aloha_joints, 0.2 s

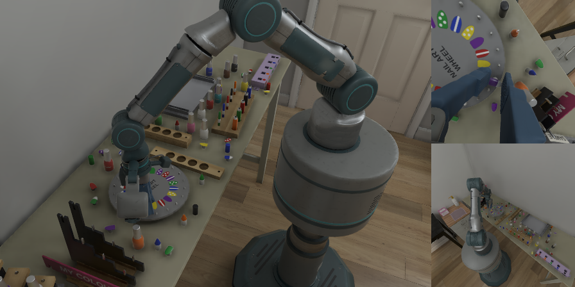R joints -61 47 90 12 47 6, 286 533 865, -17 1 -98, -71 69 13, 24. Torso joints 189. Base. Camera -248 969 1672, 46 -61 -64, -78 -63 5
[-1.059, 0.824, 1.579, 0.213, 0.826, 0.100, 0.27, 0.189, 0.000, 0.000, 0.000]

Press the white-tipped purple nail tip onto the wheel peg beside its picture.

[-1.063, 0.839, 1.572, 0.211, 0.823, 0.075, 0.00, 0.189, 0.000, 0.000, 0.000]
